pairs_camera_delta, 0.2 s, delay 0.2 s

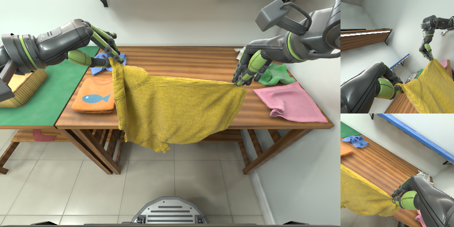R 184 -86 385, -17 60 78, -1 -80 60, 0, tips 15 44 125, 23 56 127, 2 48 124, -12 47 122, -28 49 109. L -130 -128 348, 60 14 79, -59 74 32, 0, tips 15 -39 125, 22 -52 126, 6 -47 124, -12 -47 122, -28 -87 110. Base. Head 0 52. Camera 487, 0 -62 -78

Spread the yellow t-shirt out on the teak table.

R: position x=+6 y=+12 z=+51 rotation rx=-0.8 ry=+0.3 rz=+0.4 thumb thumb_x=+6 thumb_y=+42 thumb_z=-25 index index_x=-4 index_y=-28 index_z=-14 middle middle_x=+3 middle_y=-9 middle_z=-5 ring ring_x=+0 ring_y=+1 ring_z=+0 little little_x=+0 little_y=+0 little_z=+0 | L: position x=+5 y=+8 z=+57 rotation rx=-1.5 ry=-2.6 rz=-0.3 thumb thumb_x=+6 thumb_y=-41 thumb_z=-25 index index_x=-4 index_y=+28 index_z=-14 middle middle_x=+0 middle_y=+10 middle_z=-6 ring ring_x=+0 ring_y=+0 ring_z=+0 little little_x=+0 little_y=-2 little_z=-1 | base forward=+0 left=+0 turn_left=+0.0 | head pan=+0.1 tilt=+0.0
